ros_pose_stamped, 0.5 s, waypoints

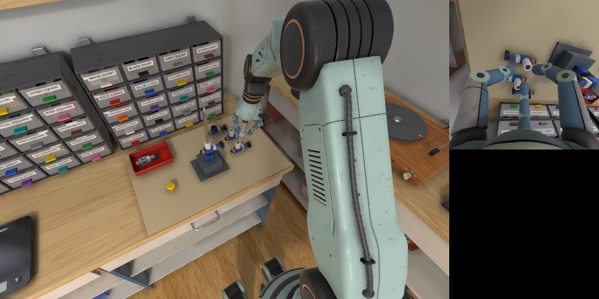R 486 -139 110, -1 12 -99, 26 96 11, 32, tips 0 -24 146, 21 12 146, -20 12 146. Base. Head -28 52. Camera 42 175 693, 55 -29 -78, -47 -88 0
pose: {position: {x: 0.4864, y: -0.1393, z: 0.1099}, orientation: {x: -0.132, y: -0.989, z: -0.059, w: 0.011}}
gripper: {position: 0.0324}
thumb: {thumb_x: 0.0000, thumb_y: -0.0244, thumb_z: 0.1459}
index: {index_x: 0.0212, index_y: 0.0119, index_z: 0.1460}
middle: {middle_x: -0.0204, middle_y: 0.0123, middle_z: 0.1464}
base: {forward: 0.0000, left: 0.0000, turn_left: 0.000}
head: {pan: -0.486, tilt: 0.901}

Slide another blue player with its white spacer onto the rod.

pose: {position: {x: 0.4912, y: -0.1731, z: 0.0853}, orientation: {x: -0.125, y: -0.990, z: -0.058, w: 0.004}}
thumb: {thumb_x: 0.0000, thumb_y: -0.0242, thumb_z: 0.1461}
index: {index_x: 0.0212, index_y: 0.0117, index_z: 0.1461}
middle: {middle_x: -0.0203, middle_y: 0.0123, middle_z: 0.1465}
base: {forward: -0.0001, left: -0.0002, turn_left: 0.000}
